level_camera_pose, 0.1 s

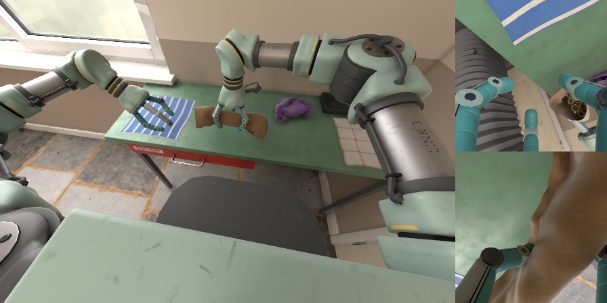R 15 418 423, -1 100 0, -16 0 -99, 48, tips 0 1 143, 35 32 146, -36 31 146. L -226 399 398, 64 76 -11, 16 0 99, 56, tips 0 45 147, 28 -16 150, -27 -15 150. Base. Head 10 56. Camera 1247, 0 83 56, 100 0 0
R504604356499600500484500401048t500500500i500500500m500500500 L444600350564576489516500599056t500500500i500500500m500500500 B500500500 E500500

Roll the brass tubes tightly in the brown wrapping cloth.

R504604356499600500484500401051t500517485i500488500m500490500 L444600349564576489516501599038t500499500i487508498m514508497
